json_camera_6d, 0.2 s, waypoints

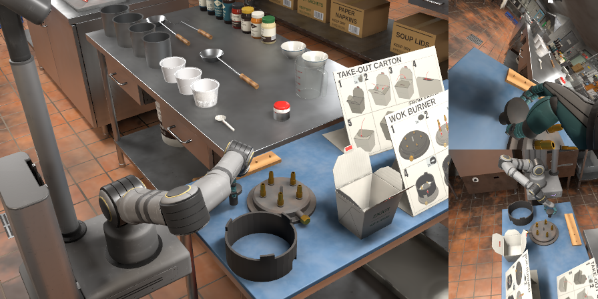R 26 113 1557, 5 84 55, -8 -54 84, 48, tips 13 10 105, 20 71 106, 6 70 105. Base. Camera 1906, -5 -83 -55
{"arm": {"position": [0.026, 0.113, 1.557], "rotation": [-0.995, 0.091, -0.039, -0.082, -0.541, 0.837], "gripper": 0.048, "thumb": [0.013, 0.010, 0.105], "index": [0.020, 0.071, 0.106], "middle": [0.006, 0.070, 0.105]}, "base": [0.000, 0.000, 0.000]}

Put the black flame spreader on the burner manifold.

{"arm": {"position": [0.033, 0.051, 1.517], "rotation": [-0.998, 0.029, 0.057, 0.031, -0.551, 0.834], "gripper": 0.033, "thumb": [0.014, 0.023, 0.103], "index": [0.020, 0.065, 0.105], "middle": [0.006, 0.063, 0.104]}, "base": [0.000, 0.000, 0.000]}
